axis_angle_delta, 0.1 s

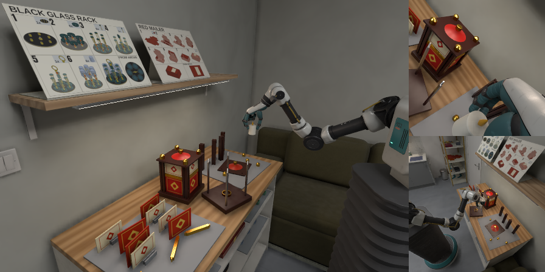R 540 -379 364, 0 -1 -100, 100 -5 0, 35, tips 16 22 125, 24 71 126, 6 72 124, -10 40 65, -22 40 58. Base. Camera 623 835 724, 14 -93 -33, -99 -15 0

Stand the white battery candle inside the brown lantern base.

position: 0.2 -0.7 -0.3; rotation: 0.95 0.31 0.08 0.3; gripper: 3.2; thumb: 0.0 0.2 0.0; index: 0.0 -0.2 0.0; middle: 0.0 0.0 0.0; ring: 0.0 0.0 0.0; little: 0.0 0.0 0.0
base: 0.0 -0.1 0.0
